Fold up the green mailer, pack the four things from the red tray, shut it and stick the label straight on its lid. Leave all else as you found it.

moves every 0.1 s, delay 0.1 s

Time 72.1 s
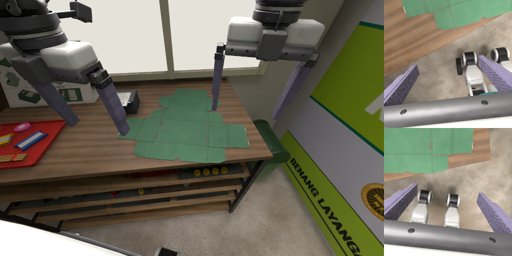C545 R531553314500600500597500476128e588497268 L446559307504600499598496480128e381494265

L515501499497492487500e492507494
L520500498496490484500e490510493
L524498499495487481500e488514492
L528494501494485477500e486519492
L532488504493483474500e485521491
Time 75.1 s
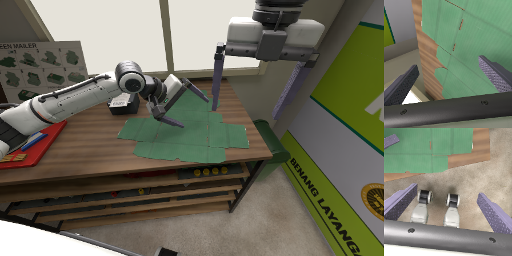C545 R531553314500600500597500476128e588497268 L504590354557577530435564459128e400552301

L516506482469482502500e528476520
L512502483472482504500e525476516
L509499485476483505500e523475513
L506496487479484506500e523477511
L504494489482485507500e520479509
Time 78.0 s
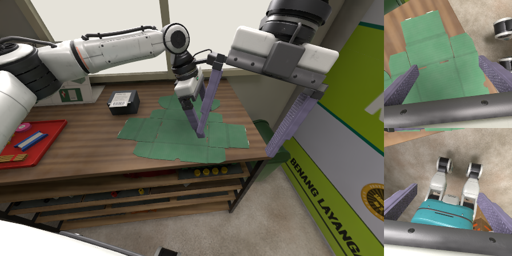C545 R518553288470590470593521470128e599499262 L512586340533594492476500403128e422528312

R463482487476524524500e521520495
R462476504473531526500e523526495
R467471520469536526500e524529494
R476469535464539525500e524530492
R488470549460541524500e524529488
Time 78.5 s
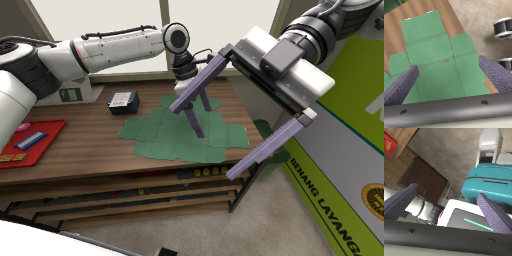C545 R500541288418547466549526417128e611512259 L512586340534594492476500403128e422528312

R503477563456542524500e524531485
R520489574452542523500e523532483
R537507580449542522500e522530480
R546532578447542520500e519528480
R542562567445538515500e510523490
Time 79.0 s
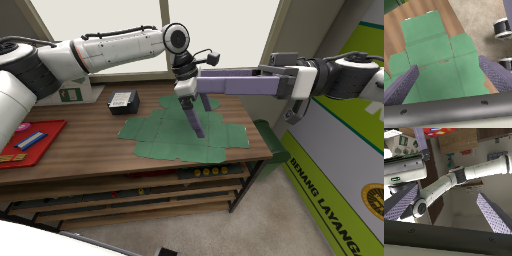C545 R508536325403501524479448417128e622527250 L512586340533594492476500403128e422528312

R530585548446533509500e502514499
R518586528454528503500e497508505
R509566511465523498500
R505544500474519494500
R506531498478518493500
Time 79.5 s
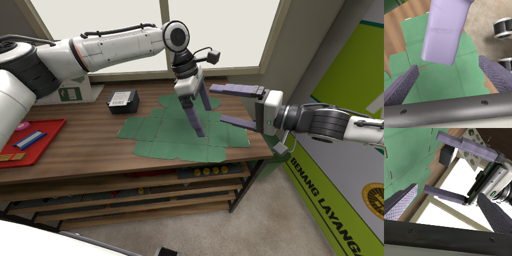C545 R520573342427530561461408500128e621530252 L512585340533594492476500403128e422528312

R511524504478520495500
R516519510476523498500e488492515
R517515510474524500500e487492516
R515514502474523500500e486494516
R512513492474521500500e487494514
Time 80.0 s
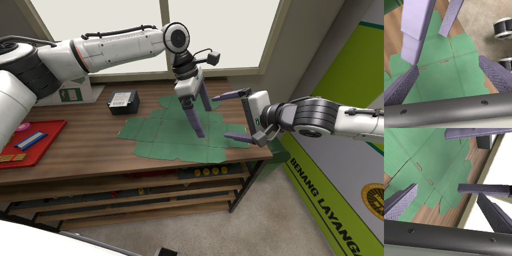C545 R527585345455563563469423555128e616528259 L512586340533594492476500403128e422528312

R509510484475519499500e486494514
R506508477476517498500e488494512
R504506471477515497500e487495512
R502503468478513497500e487494511
R501500466479510496500e488496510
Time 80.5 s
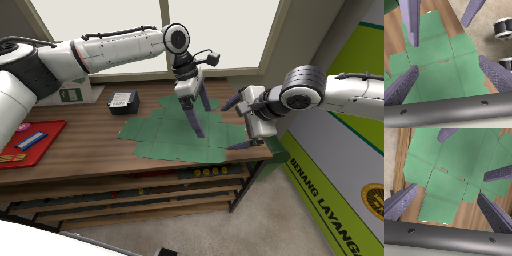C545 R530590333475588539492457590128e609526265 L512586340533594492476500403128e422528312

R500497466480508496500e489496509
R501496468482508496500e488496509
R501495472485508496500e489497508
R502494478487509496500e491499507
R504495485490511496500e492500506
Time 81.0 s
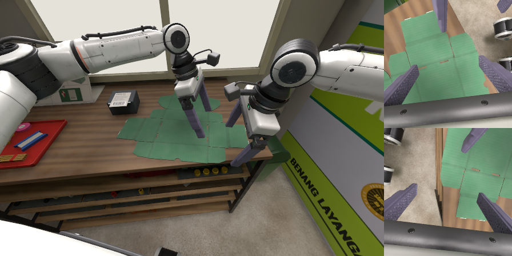C545 R531588316486598511506489599128e604524269 L512586340533594492476500403128e422528312

R504497490493511496500e494503505
R503498494495509497500
R503498497496506498500
R502499498498504498500
hold
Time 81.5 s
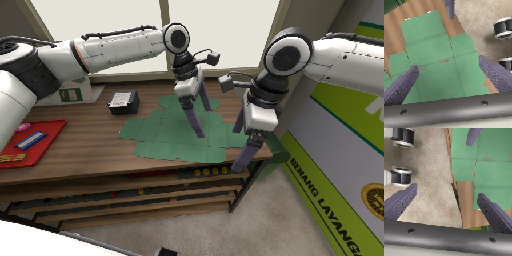C545 R533586312492600502522500597128e601524271 L512586340533594492476500403128e422528312

hold
hold
B500500501
B500500507
B500500516
R500500500 B500500526
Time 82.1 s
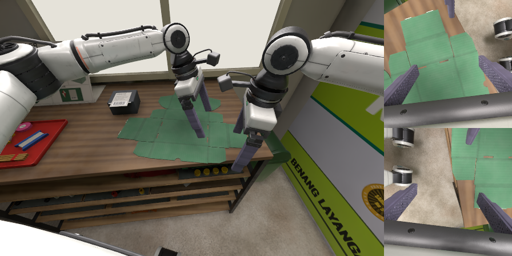C545 R533586312493600502523500597128e601524272 L512586340533594492476500403128e421528311

B500500535
L499500500 B500500543
R499500500 B500500551
L499500500 B500500558
R499500501 B500500564
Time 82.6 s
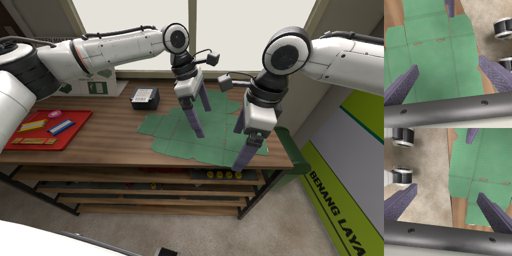C545 R533586312493600502523500597128e600524273 L511586340533594492476500403128e420528310

B500500569
L500500500500499500500 B500500574
B500500577
L499500500 B500500579
B500500580
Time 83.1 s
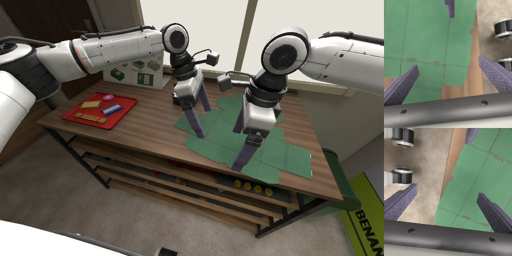C545 R533586312493600502523500597128e599524274 L511586340534594492477500403128e419528309

R500500500500500500500 B500500580
B500500579
B500500577
B500500573
B500500568
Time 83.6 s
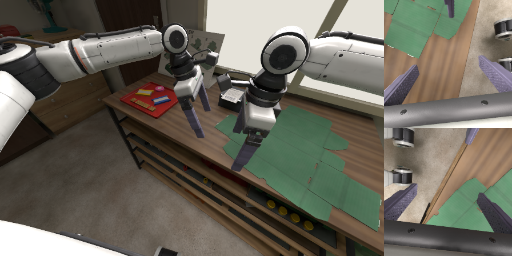C545 R533586312493600502523500597128e599524274 L511586340534594492477500403128e419528309

B500500562
B500500556
L501500500 B500500549
B500500542
R501500499 B500500533
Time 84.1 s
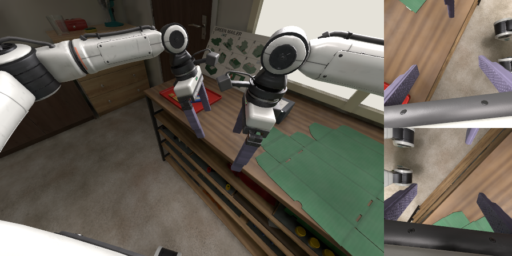C545 R533586312493600502523500597128e600524273 L511586340534594492477500403128e420528310

B500500524
L501500500 B500500514
R501500500 L502500500500501501500 B502500505
B511500500
B526500499
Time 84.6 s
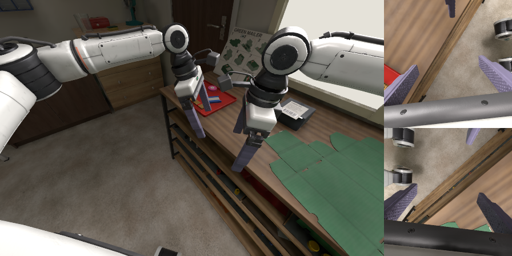C545 R533586312493600502523500597128e602524272 L512586341533594492476500403128e423528313

R500501502 B540500500
B546500501
B543500501
B531500500
B514500499
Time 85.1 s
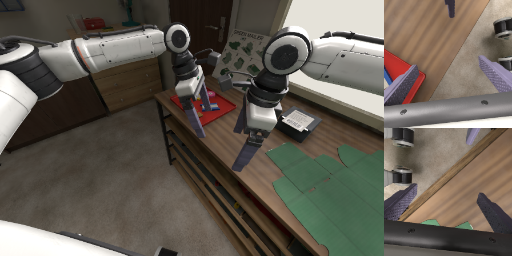C545 R533586312493600502523500597128e601524272 L512586340533594492476500403128e423528313

B501500495
L499498498 B497500487
B498500476
L501501501 B500500465
R501500500500501500500 B501500455
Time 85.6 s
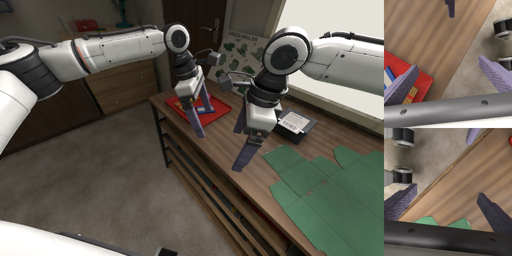C545 R533586312493600502523500597128e602524269 L512586340533594492476500403128e424528313

B501500447
R501500500 L501500500 B500500440
B500500434
B500500428
B500500424
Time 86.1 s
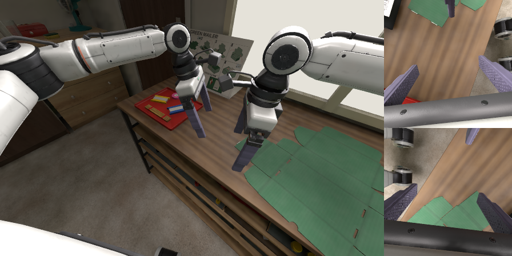C545 R533586312493600502524500597128e603524268 L512586340533594492476500403128e426528314

B500500422
R501500499 B500500422
B500500422
R500500500 B500500424
B500500428
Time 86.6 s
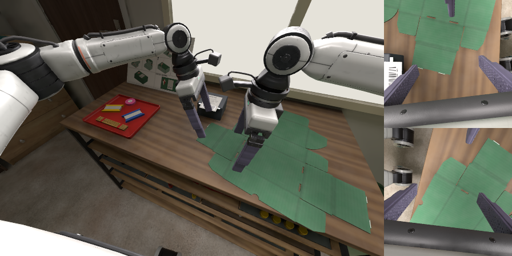C545 R533586311493600502524500597128e603524267 L512586340533594492476500403128e426528314

B500500433
B500500439
B500500447
R499500500 B500500455
B500500465
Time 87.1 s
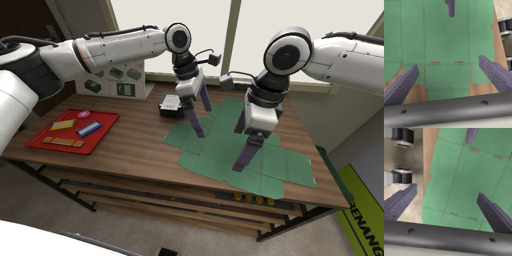C545 R533586312493600502524500597128e602524269 L512586340533594492476500403128e425528313

B500500475
L499500500500500499500 B500500485
R499500501 L498500500
hold
hold
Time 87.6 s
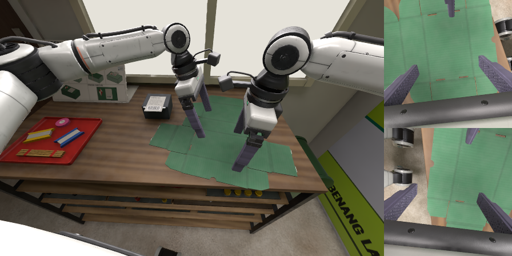C545 R533586312493600502524500597128e601524271 L511586340533594492476500403128e422528312

hold
R495517500500500499487 L501520500500500500460
R490533499500500497500 L501539499500501500460
R488539499499501497500 L500547499500501500460
R489537500499501497500 L500542499e499516500
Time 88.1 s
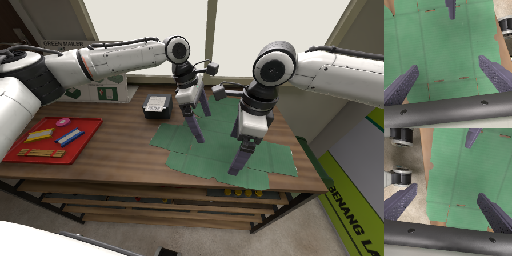C545 R530595311496600501524500597128e598529274 L512597340533594491476500403128e422535312

R491534500500500497500 L501536499500500500460
R492530500500500498500e489512507 L501529500500500500479
R495525500e493507504 L500522500
R497521500e497508502 L500517500
R499517499 L499511500
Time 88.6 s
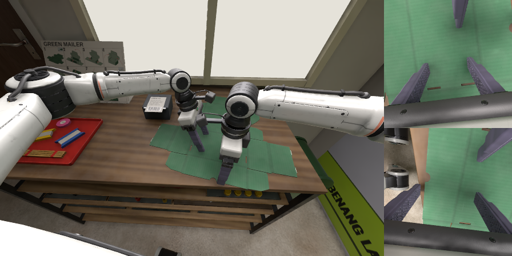C545 R526612312500600500525500597115e592535277 L512613340534594491475500403080e423541312

R500514500
hold
R501511500498500500500
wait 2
R501511501498500500494
hold
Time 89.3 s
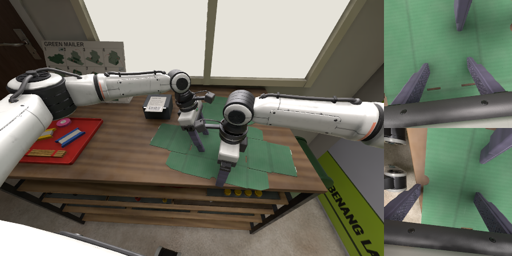C545 R526614312500600502525498597114e592536278 L512613341534594491475500403080e423541313

hold
R501511501
R501511501499500501494
hold
R501511500498500500500
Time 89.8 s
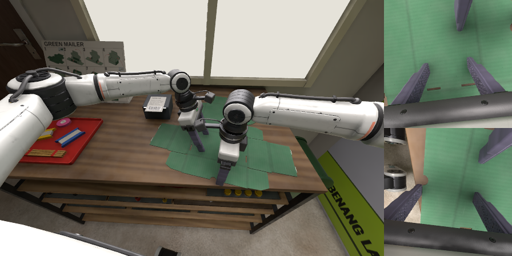C545 R526614313500600502525498597109e592536278 L512613341534594491475500403080e423541313

R501511500498500500494
R501509500495500501494
R501507500491500502500
R501504501487500503500
R501503501484500504500
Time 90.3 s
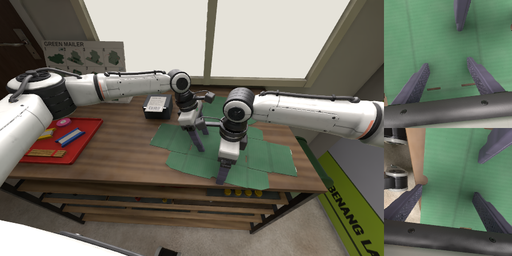C545 R526613313499600497525503597108e591537279 L512613341534594491475500403080e423541313

R502502502483500504500
R502501503482500505504
R502501504482500505500
R503502505483500504504
R503502505484500504504
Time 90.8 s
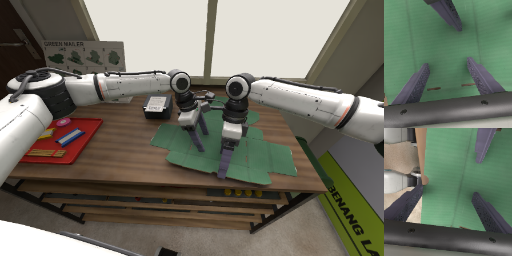C545 R526609314492595470523531592104e583540282 L512613341534594491475500403080e423541313

R503503506485500504504
R503505506486500503504
R503506505488500502504
R502508503493500501504
R502510502497500500504
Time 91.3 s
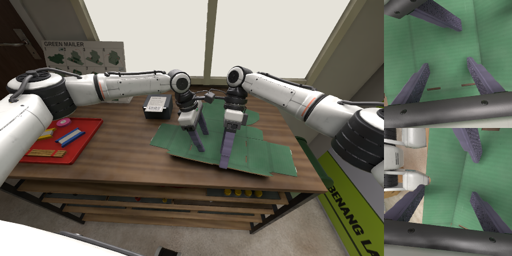C545 R527606316487585448521553582097e570543285 L512613341534594491475500403080e423541313

hold
R502510501499500500504
hold
R502511501500500500504
hold
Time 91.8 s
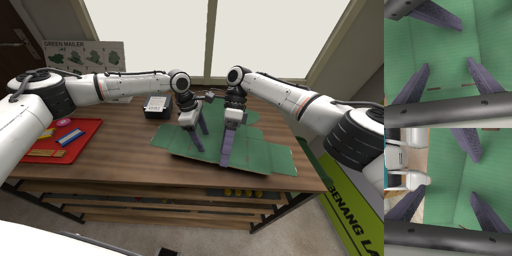C545 R527606316486584448521554582095e570543285 L512613341534594491475500403080e423541313

hold
hold
R501501499499500500517
R501493497501500499500
R502496500509500498500e525488495
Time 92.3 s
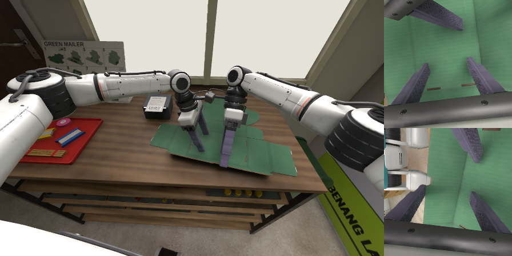C545 R527606315487584448521554581090e572542284 L512613340534594491476500403080e423541313

R503501502518500496515e537484491
R504502499522500494500
R504499494523500494500
R504498492525500494488
R504501491527500493500
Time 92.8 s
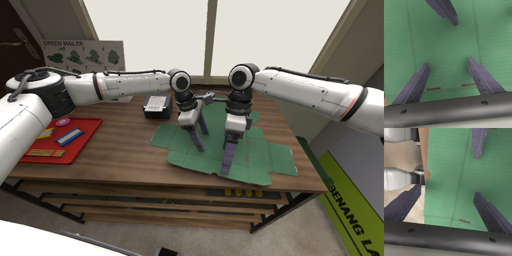C545 R529604313496598482525518595109e592533278 L512613340534594491476500403080e423541312

R504504492529500493500e520484488
R503506493529499493500e512487492
R504501498523499495500e503488496
R506489508513500497500e502490497
R507481516e502490497
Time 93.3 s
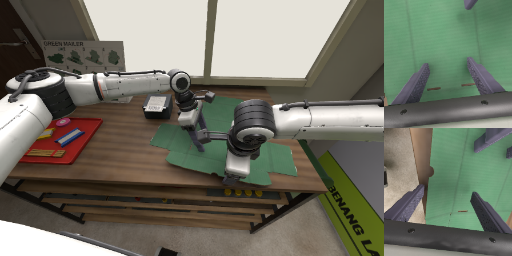C545 R531605311508595532524468592100e598526274 L512613340534594491476500403080e423541313

R506480519
R506483521
R507487524498500500500
R507493524492500502500
R506500522485500504500 L499511499
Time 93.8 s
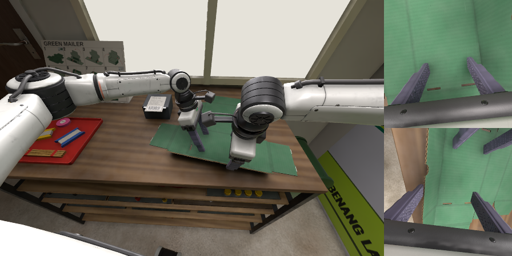C545 R534595320508595529524470592101e598523273 L512613341534594492476500403080e423541313

R506506519480500505500
R505509516478500506500
R503514511484500510500
R501519507497500516500
R501522504505501521500
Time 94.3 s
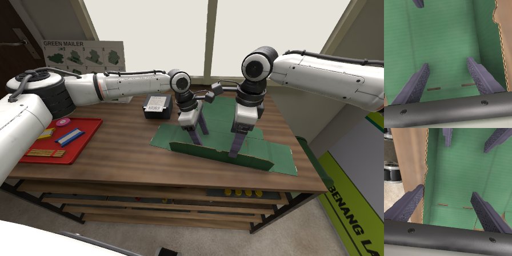C545 R536599327493600497525504597101e596532275 L512613340534594491476500403080e423541312

R501523502507501522500e539528473
R500522501505501518500e530524477 Le500506499
R500521501503500512500e517517485
R500521501502500506500e508515492
R500520501
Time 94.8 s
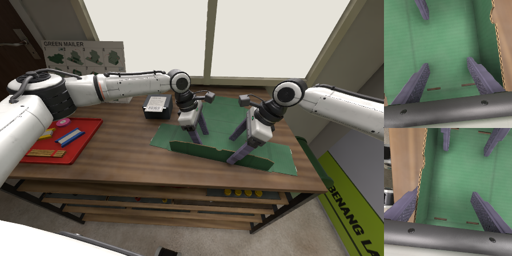C545 R536610328463593506525504597101e609543266 L512612341534594491476500403080e423541312

R500516501
R500513501
hold
hold
L495493500501501503500
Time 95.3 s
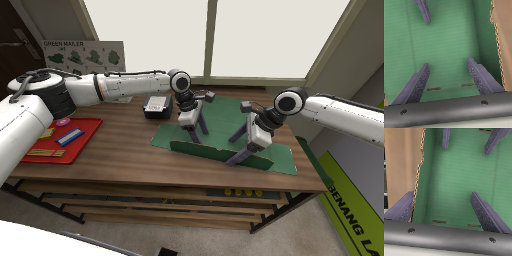C545 R536612328463592509525500597099e610544266 L512613341534594492476500403080e423541313

L490475502501500504500
Re497504502 L489461504502499504500e495475499
L487461502501500504500e496474499
L483466499501500505500
L476473496501500506500
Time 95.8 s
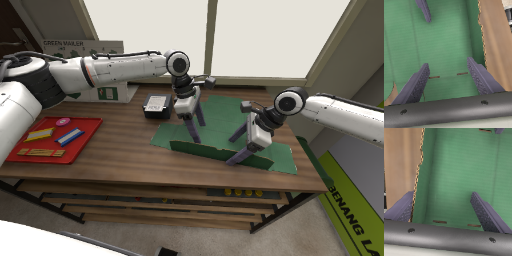C545 R536613328463592510526500597100e610544265 L506597341527596494476500403080e420531312

L470481492501500506500
L465487488501500506500
L461491485501500506500
L463496486500500506500
L478513494500500505500e487500494
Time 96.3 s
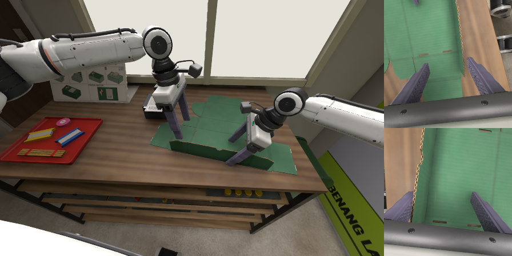C545 R536613328463592510526500597100e610544265 L488588334517599497476501403080e407526306

L494531504e500508501
L502539509e505514504
L503538511e505516504
L504524516e509511505
L506508523e513505506
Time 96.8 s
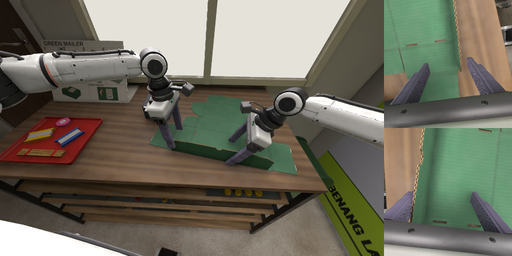C545 R536613328463592510526500597100e610544265 L485604337513599497476500403080e409532308

L511501525e518500507
L515501524
L519501520
L522501515
L525501509
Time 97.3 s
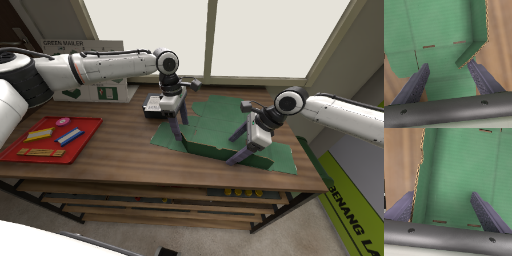C545 R536612328463592510526500597100e610544265 L492603348513599496476500403080e421532312

L526501504
L526502498
L525502492
L522501487500500499500e512498502
L519501483e508496501
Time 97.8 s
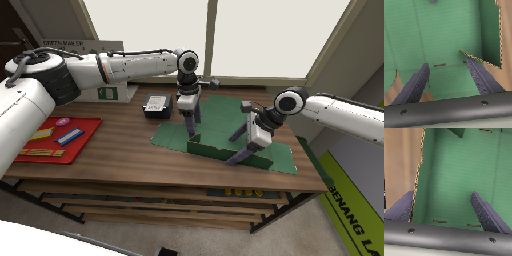C545 R536612328463592510526499597100e610544265 L506604347513599497476500403080e431532314

L513501479
L509501478
L505501486
L502501494
hold
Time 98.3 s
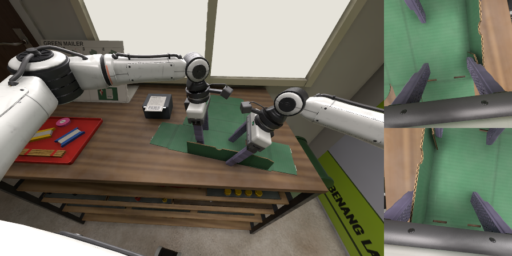C545 R536613328463592510525499597101e610544265 L511603338513599498476501403079e431531314

R500511498
hold
hold
L499483503
L496466508499498500529
L494466516500485499500
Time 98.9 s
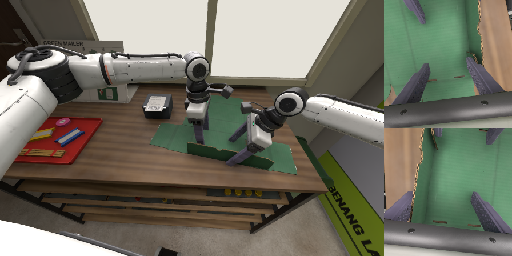C545 R536612328463592510525499597100e610544265 L511598338514599498476501403080e431528314

L493482522500470498500e494488498
L492495528500459497500e493491498
L491502531501453497500e493495498
L491505532501451497500e497497499
L491505531502450496500e500498500
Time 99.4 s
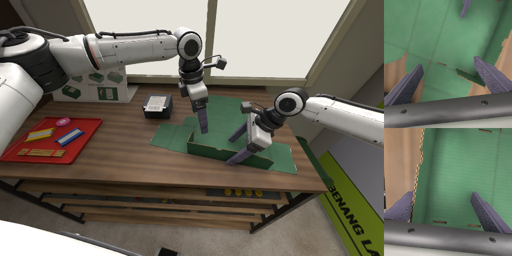C545 R536613328463592510525499597100e610544265 L506592352516598509542502409108e428524313

L491506531502450496500e503498500
L491508530501452496500e509498501
L493516526501462497500e511504502
L496525521501475499500
L499534516500488500500
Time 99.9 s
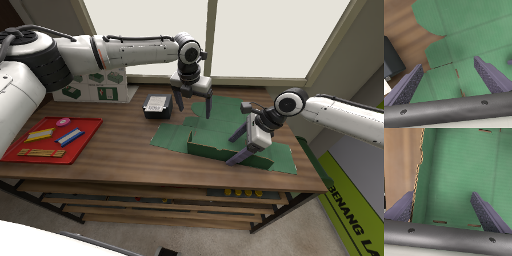C545 R536613328463592510525499597100e610544265 L502597366508597522595499470108e433526314

L501537511500496500500
L501531506
L501523503
L501519502
L501516501
